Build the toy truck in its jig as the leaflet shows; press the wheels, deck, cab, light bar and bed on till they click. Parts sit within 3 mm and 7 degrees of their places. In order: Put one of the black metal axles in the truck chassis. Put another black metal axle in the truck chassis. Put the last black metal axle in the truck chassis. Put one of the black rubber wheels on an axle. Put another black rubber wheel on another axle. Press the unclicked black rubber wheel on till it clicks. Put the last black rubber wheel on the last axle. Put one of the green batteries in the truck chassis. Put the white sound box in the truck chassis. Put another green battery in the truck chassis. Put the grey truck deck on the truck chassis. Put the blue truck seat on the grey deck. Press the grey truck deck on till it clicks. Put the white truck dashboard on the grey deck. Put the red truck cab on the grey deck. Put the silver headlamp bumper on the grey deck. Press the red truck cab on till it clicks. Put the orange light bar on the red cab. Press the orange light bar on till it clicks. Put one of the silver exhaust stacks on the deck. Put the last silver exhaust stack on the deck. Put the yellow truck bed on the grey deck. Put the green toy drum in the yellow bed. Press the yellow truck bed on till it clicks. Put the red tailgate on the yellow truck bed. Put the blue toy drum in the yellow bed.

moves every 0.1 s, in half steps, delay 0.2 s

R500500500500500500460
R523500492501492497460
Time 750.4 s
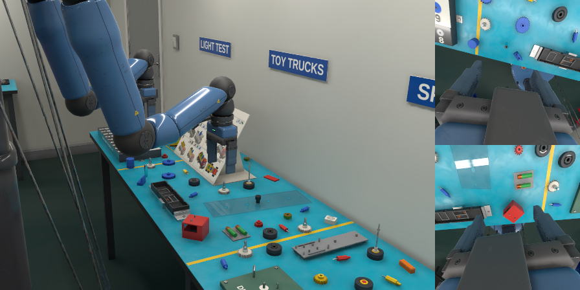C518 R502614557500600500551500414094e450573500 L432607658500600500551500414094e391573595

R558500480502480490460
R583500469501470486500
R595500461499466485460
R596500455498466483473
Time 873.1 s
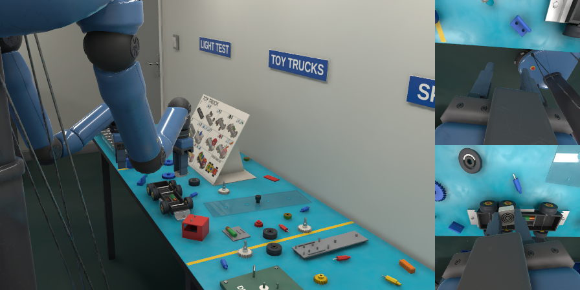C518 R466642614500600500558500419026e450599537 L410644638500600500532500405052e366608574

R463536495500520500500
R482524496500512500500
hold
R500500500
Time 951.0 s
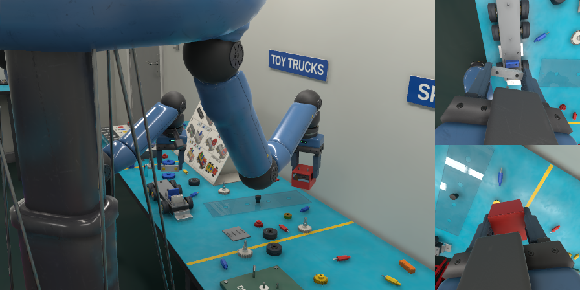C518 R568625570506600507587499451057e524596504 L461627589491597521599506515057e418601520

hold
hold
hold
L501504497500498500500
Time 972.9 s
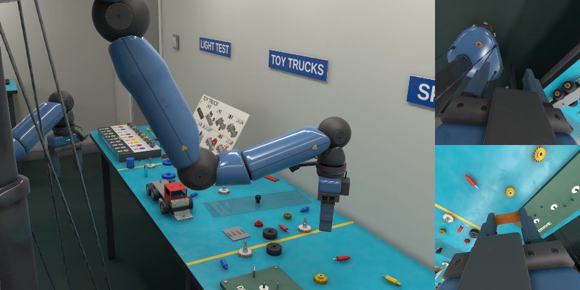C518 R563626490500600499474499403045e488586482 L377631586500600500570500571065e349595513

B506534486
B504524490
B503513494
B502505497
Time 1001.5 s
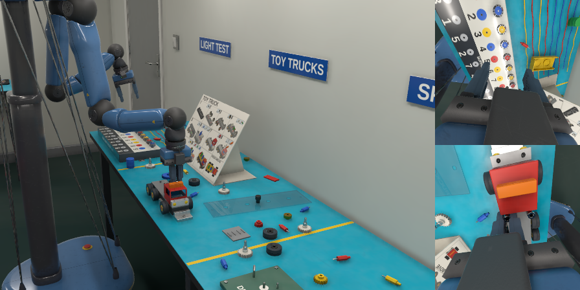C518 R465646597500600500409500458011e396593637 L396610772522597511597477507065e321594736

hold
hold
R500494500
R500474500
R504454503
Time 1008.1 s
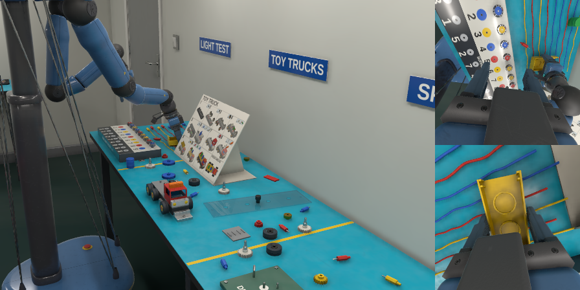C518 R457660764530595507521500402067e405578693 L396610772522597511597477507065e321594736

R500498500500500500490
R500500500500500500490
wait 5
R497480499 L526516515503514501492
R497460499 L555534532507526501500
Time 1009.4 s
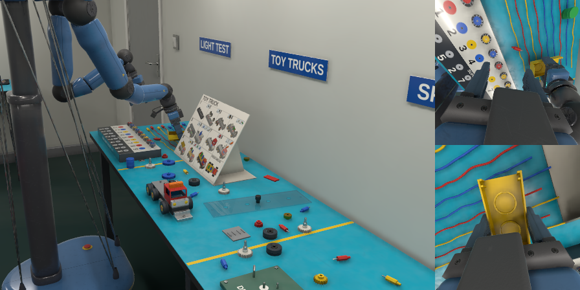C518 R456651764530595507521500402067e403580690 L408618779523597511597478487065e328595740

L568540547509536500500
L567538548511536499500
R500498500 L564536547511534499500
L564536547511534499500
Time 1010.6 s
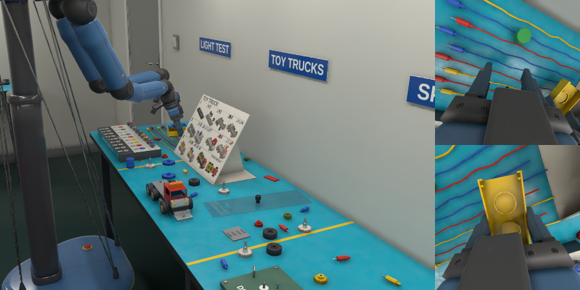C518 R456649764530595506521500402067e403580690 L452642809532594510556490418057e363588761

L568514513513534502500
L562510510510532502500
L536504503506520499500
hold
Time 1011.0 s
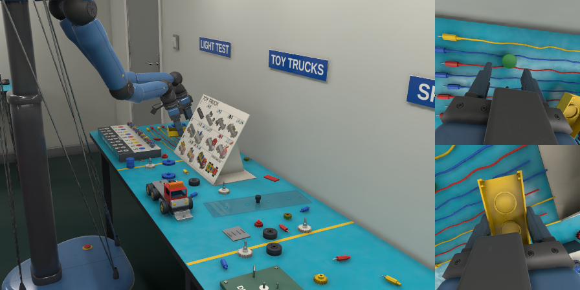C518 R456649764530595506521500402067e403580690 L468646813532594510532499405057e378580768

L500498500
L500496500500500500500
hold
L500504500500500500490
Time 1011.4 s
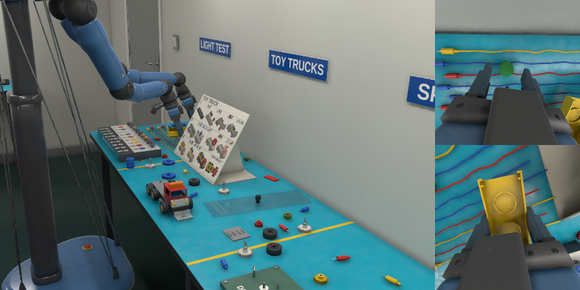C518 R456648764530595506521500402067e403580690 L471646813533594509527500404057e382576770

L500528500
L499548498
L499546498
L497532499
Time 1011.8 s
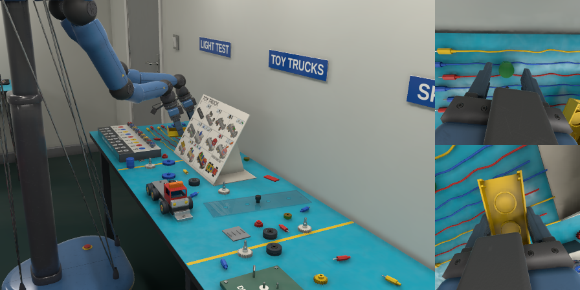C518 R456649764530595506521500402067e403580690 L471650813533594509527500404057e383576770

L500516500
L500508500
hold
hold
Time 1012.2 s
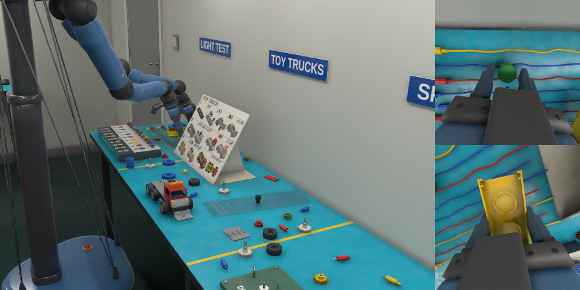C518 R456649764530595506521500402067e403580690 L471657813533594509527500404047e386573771

L500500500500500500460
L500500500500500500460
L500498500500500500460
hold
L497500499500500500461
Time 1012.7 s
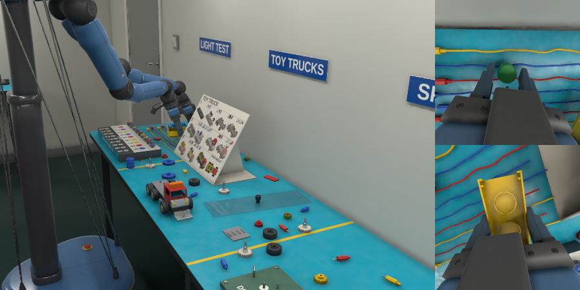C518 R456649764530595506521500402067e403580690 L471657813533594509527500404047e386573772

hold
hold
L500500500
hold
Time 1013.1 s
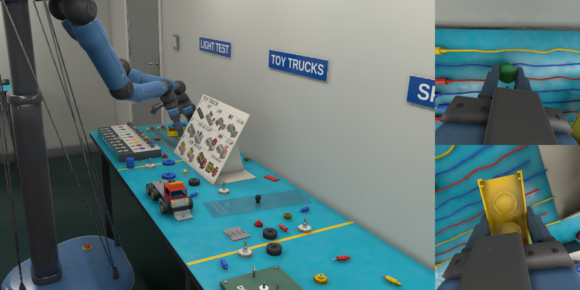C518 R456648764530595506521500402067e403580690 L471657813533594509527500404032e386573772

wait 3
R488492477499484503500 L500478500
R475482452498470508500 L496456502
R469476442498466510500 L482444505499498503500
R469474442499464507500 L463444511498496508500
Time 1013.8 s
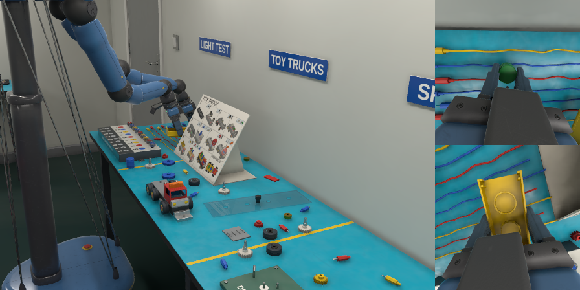C518 R455648761528596508529500404067e402582687 L471654813533594509527500404032e385574771

R465472444499464507500 L435458519497492511500
R464470445499464507500 L413472524496490514500
R460466447501464506500 L404478524494490514500
R460464447502466504500 L403478518494488514500
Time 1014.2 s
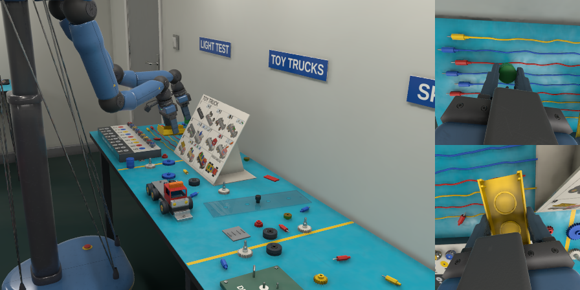C518 R447641748518597515554502416067e396589672 L460644816527596509531500405032e378579769

R459464445504464503500 L401476510495488516500
R459466440502464504500 L403474505495488516500
R466478428499464503500 L402472500494488514500
R472492418498464501500 L404472495494488514500
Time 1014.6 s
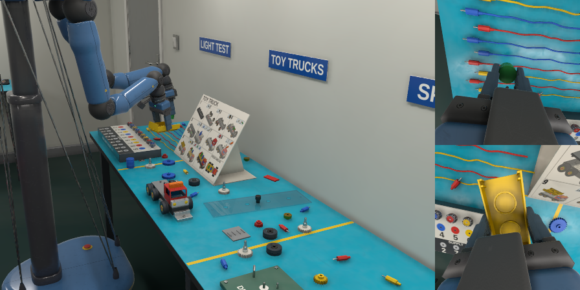C518 R438634736511597521575506434067e390593660 L438638820516599507539500408032e367585768

R475502411497464499500 L404472490493488513500
R473504408496464500500 L407470487493488513500
R468502411496464500500 L416470484493490513500
R464498412497464499500 L431476482494492510500
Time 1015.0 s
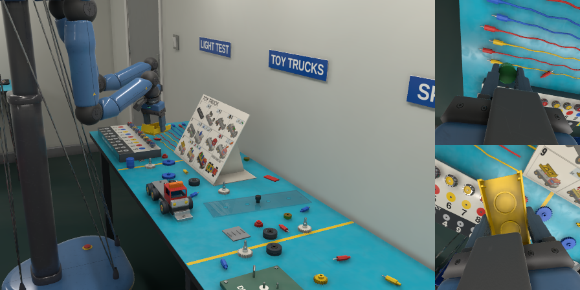C518 R432632717504598522590505458067e381595646 L417632818506600503547500412032e357589764

R461494419498466501500 L460486489497494506500
R456490422498464501500
R452486428500464500500 L500500500
R451482433502464499500
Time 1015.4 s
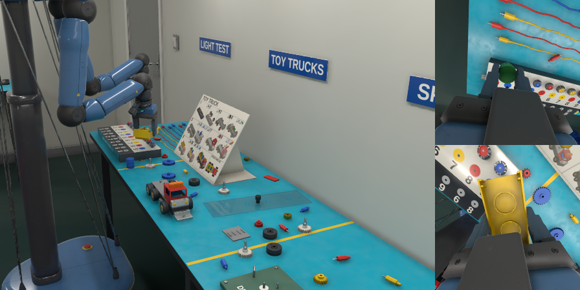C518 R423631698498598521599505484067e369593634 L405627815500600500552500414032e351591761

R447478440504466500500
R451478447504468500500
R470486469502480499500
hold
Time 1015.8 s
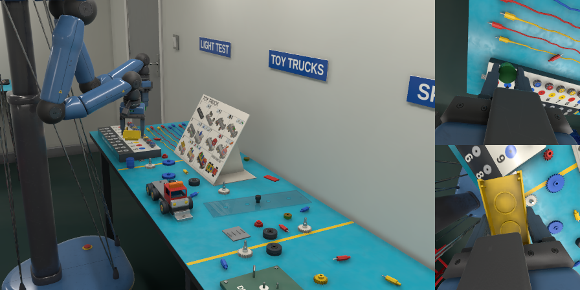C518 R412627684493597522599505511067e354589626 L405627815500600500552500414032e352591761

hold
hold
R500500500
hold
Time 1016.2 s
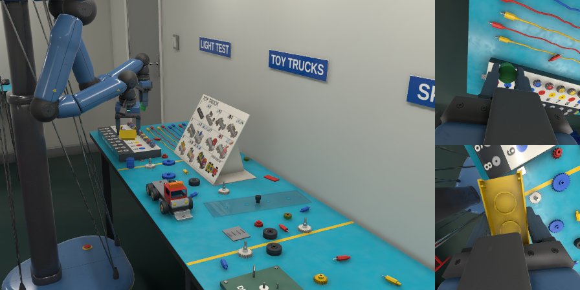C518 R410626681492597522599504517067e350587625 L405627815500600500552500414032e352591761

B500498500
B501491500
B502481500
B503471500
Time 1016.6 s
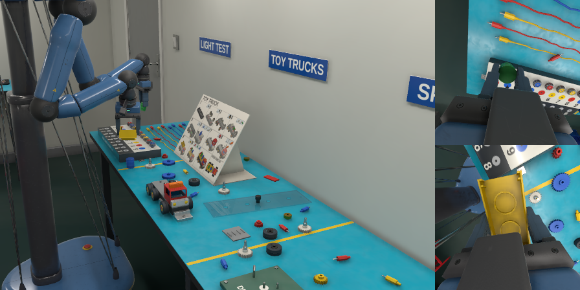C518 R410626680492597522599504516067e350587623 L406627815500600500552500414032e352591759

B504462500
B505454500
B505448499
B506444499
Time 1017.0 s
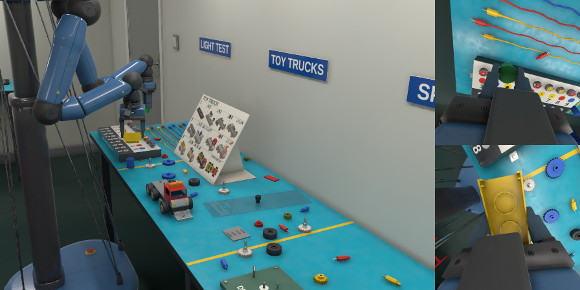C518 R417626669492597522599504516067e356587614 L413628803500600500552500414032e358591750

B506441500
B506440500
B506440500
B507442500
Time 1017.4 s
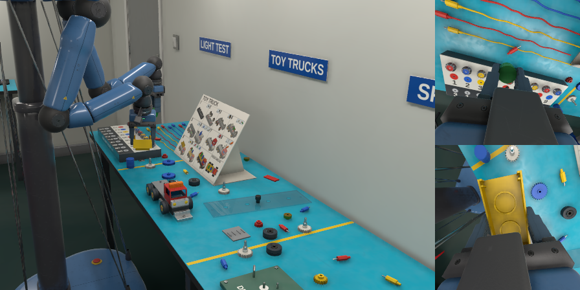C518 R431626647492597522599504516067e369587593 L426627781500600500552500414032e371591729

B506445500
B505450499
B504457499
B504465500
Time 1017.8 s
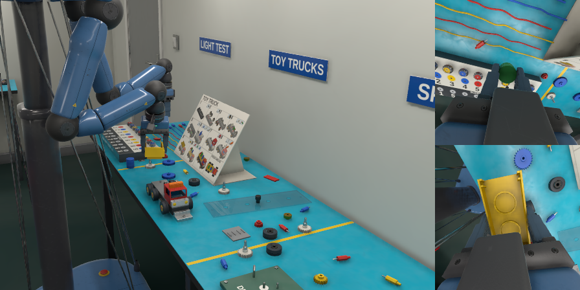C518 R446626622492597522599505516067e386587566 L442627756500600500552500414032e388591702

B503473500
B502483500
B501493500
hold
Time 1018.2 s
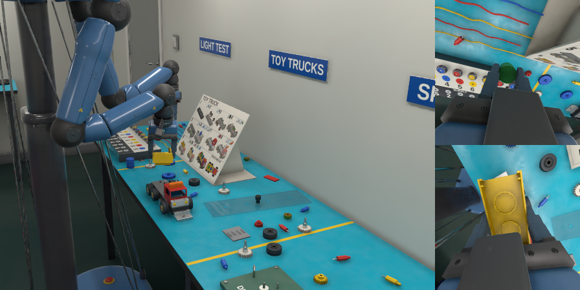C518 R452626611492597522599504516067e391587557 L448627746500600500551501414032e394591693

hold
hold
hold
hold
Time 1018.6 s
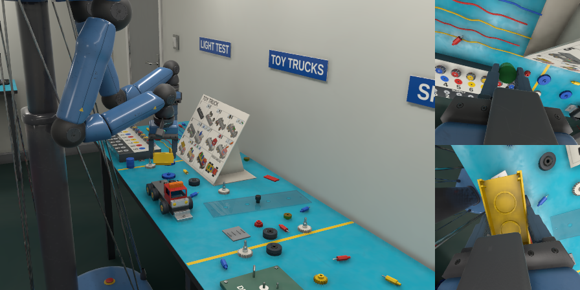C518 R452626612492597522599504516067e392587555 L448627746500600500552500414032e395591691

hold
hold
hold
hold
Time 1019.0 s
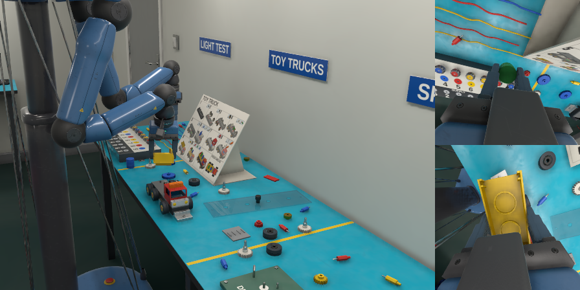C518 R453626611492597522599504516067e392587555 L449627745500600500552500414032e395591691

R477516492504490503500
R454534482509482504500
R443546478513476502500
R445550477513474500500
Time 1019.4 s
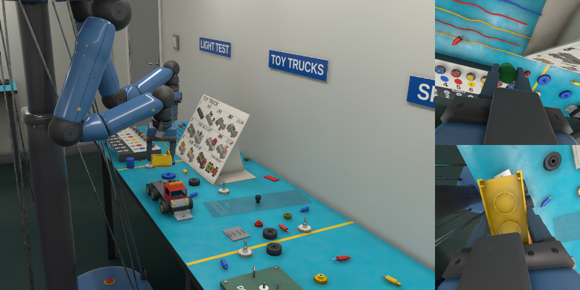C518 R449629610490597523598505521067e390586554 L449627746500600500552500414032e395591691

R464552483509476495500
R488546490502482492500
R500528496499490494500
R501508497
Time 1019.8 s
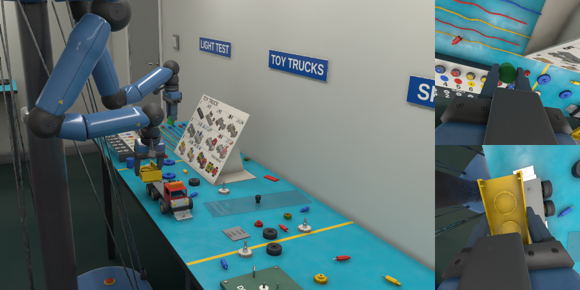C518 R439640606486595528592502539067e378579551 L448627746500600500552500414032e395591691

hold
hold
hold
hold
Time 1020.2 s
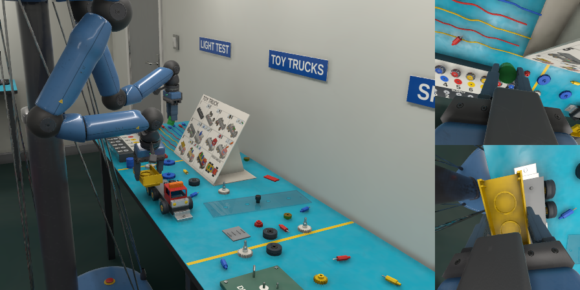C518 R440642606487595528591500542067e378578550 L449627746500600500552500414032e395591691

R525504509
R549512519501500502500
R557514522
R552512520
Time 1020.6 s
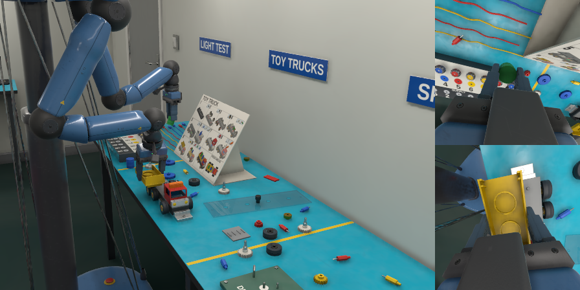C518 R443643607487595528591500541067e379579552 L448627746500600500552500414032e395591691

R536510512
R521510505
R510512502
R503516501
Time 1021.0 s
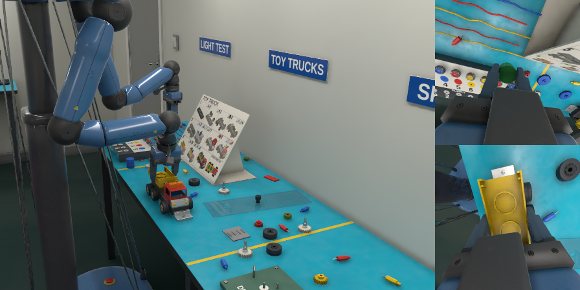C518 R453646610486595528591501541067e388586559 L449627746500600500552500414032e395591691

R500516500
R500514500
R500508500
hold
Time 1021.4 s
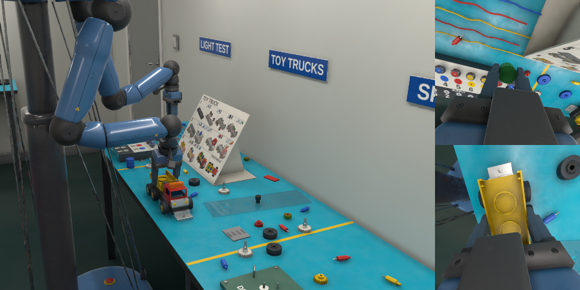C518 R454650611487595528591501541067e390587560 L448627746500600500552500414032e395591691

R498500501
hold
R500500500502500499510
R500500500502500499508
hold
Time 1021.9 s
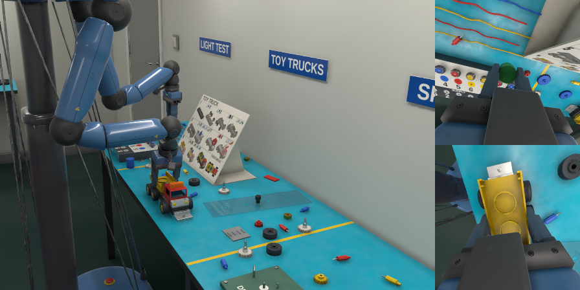C518 R454650611487595528591500541067e390587560 L448627746500600500552500414032e395591691

hold
hold
hold
R500498500498500501500
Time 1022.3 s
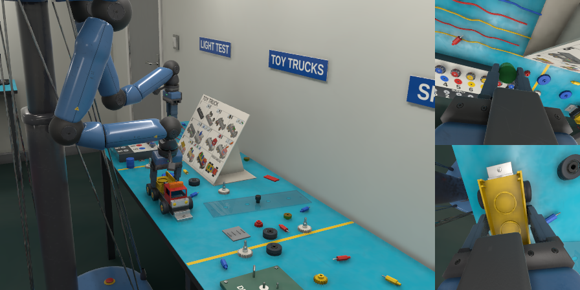C518 R454650611487595529591500541075e389586560 L448627746500600500552500414032e395591691

R498494501489500497500
R498488501479500491500
R500484500476500488500
R500482500476500488500
R501484502476500488500
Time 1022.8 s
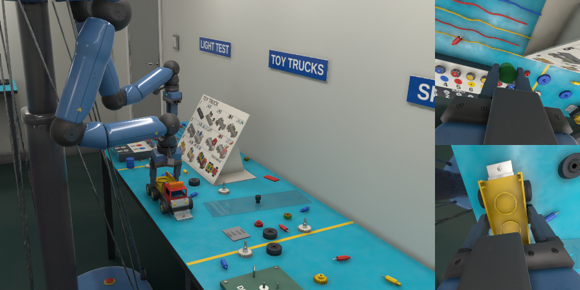C518 R453649611490597521591500541075e392587556 L448627746500600500552500414032e395591691

R501484502478500489500
R501490502486500494500
hold
hold
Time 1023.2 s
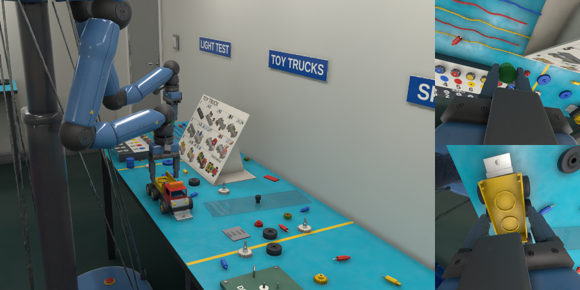C518 R454645611500600502591499541075e400588550 L448627746500600500552500414032e395591691

R497500499500500500480
hold
hold
hold
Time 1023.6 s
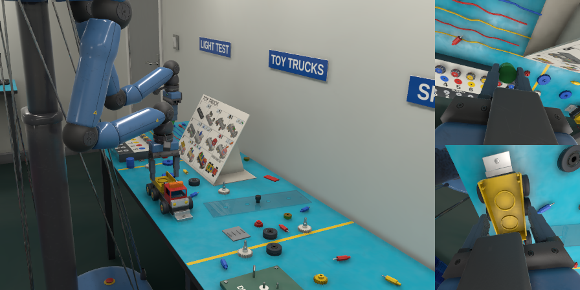C518 R453645611500600500591500541075e402588550 L448627746500600500552500414032e395591691

hold
hold
R500500500
R500506500
R500514500
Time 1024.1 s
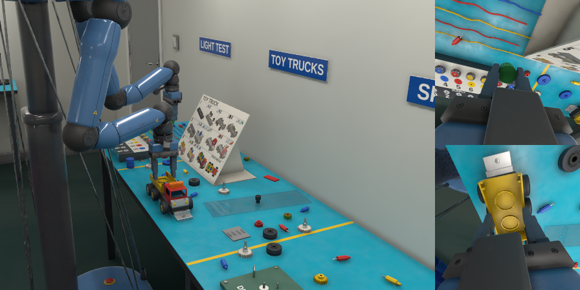C518 R453645611500600500591500541055e402588550 L448627746500600500552500414032e395591691

hold
hold
R500514500
R500520500
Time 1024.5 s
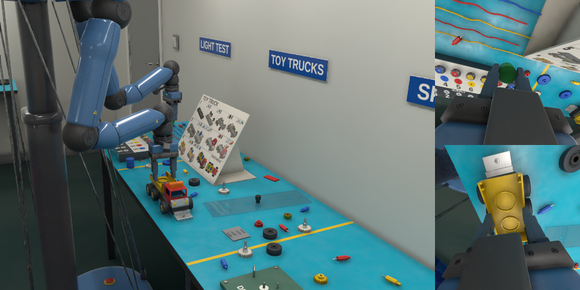C518 R453646611500600500591500541055e402588550 L448627746500600500552500414032e395591691

R500526500
R500530500
R499532498
R500530500
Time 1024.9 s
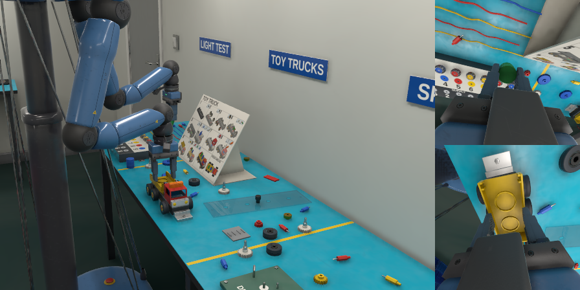C518 R453646611500600500591500541055e402588550 L448627746500600500552500414032e395591691

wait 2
R500506500
R503482501
R512454510504506500500
R524438519508514498500
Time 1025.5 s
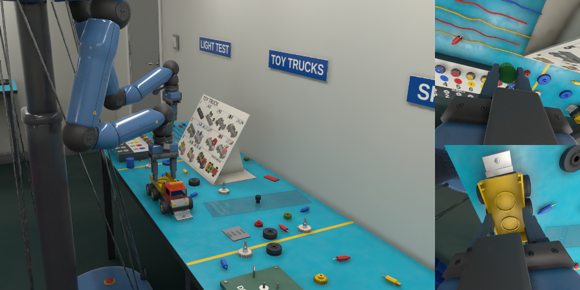C518 R453646611500600500591500541055e402589551 L448627746500600500552500414032e395592691

R540458528514520497500
R556484536518528495529
R567494537520530494500
R573492536520530496500
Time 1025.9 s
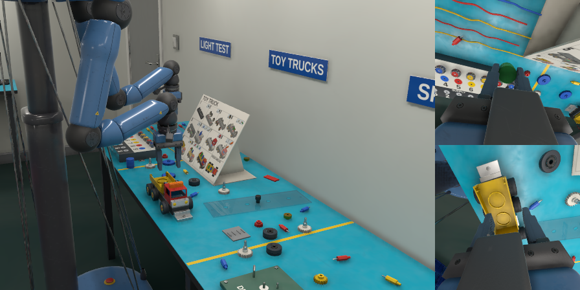C518 R459636615502600506594497533055e403590555 L448627746500600500552500414032e395591691

R575490530520532496500
R575488526520532494500
R577486520520530494500
R581482516520530494500
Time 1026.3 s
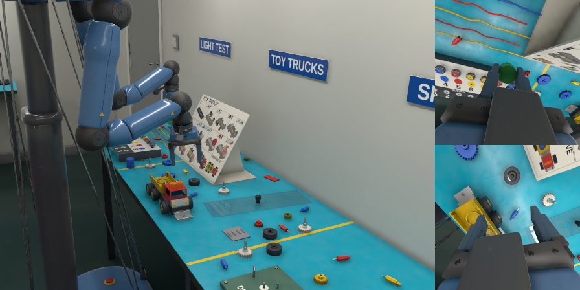C518 R477634623509597522599490505084e409593566 L449627746500600500552500414032e395591691

R583480510519530492500
R585480507519530492500
R586482504520530494500
R588488503520532494500
